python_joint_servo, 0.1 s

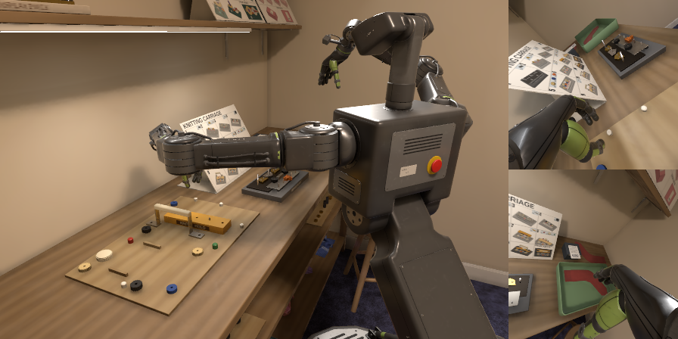R joints 114 35 -77 81 -101 93 -135, 562 -176 385, 0 0 -100, 100 0 0, 96, tips 15 -12 123, 21 106 124, 4 106 125, -13 107 122, -28 104 102. L joints 85 70 -90 73 120 -62 -55, 511 425 86, -3 -2 -100, -65 76 1, 33, tips 15 -21 124, 24 -70 125, 6 -70 125, -10 -40 65, -21 -39 59. Torso joints 365. Base. Camera -605 660 574, 85 -37 -37, -40 -92 -1
right.servo_j([1.990, 0.608, -1.351, 1.415, -1.769, 1.628, -2.361])
right.gripper.move(0.096)
right.move_thumb(0.015, -0.012, 0.123)
right.move_index(0.021, 0.106, 0.124)
right.move_middle(0.004, 0.106, 0.125)
right.move_ring(-0.013, 0.107, 0.122)
right.move_little(-0.028, 0.104, 0.102)
left.servo_j([1.475, 1.223, -1.570, 1.272, 2.100, -1.086, -0.960])
left.gripper.move(0.033)
left.move_thumb(0.015, -0.021, 0.124)
left.move_index(0.024, -0.070, 0.125)
left.move_middle(0.006, -0.070, 0.125)
left.move_ring(-0.010, -0.040, 0.065)
left.move_little(-0.021, -0.039, 0.059)
torso.move(0.365)
base.move(0.000, 0.000, 0.000)

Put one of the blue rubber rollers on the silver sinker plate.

left.servo_j([1.436, 1.216, -1.530, 1.108, 2.130, -1.141, -1.115])
left.gripper.move(0.035)
left.move_index(0.024, -0.072, 0.125)
left.move_middle(0.006, -0.072, 0.125)
left.move_ring(-0.010, -0.040, 0.066)
left.move_little(-0.021, -0.039, 0.060)
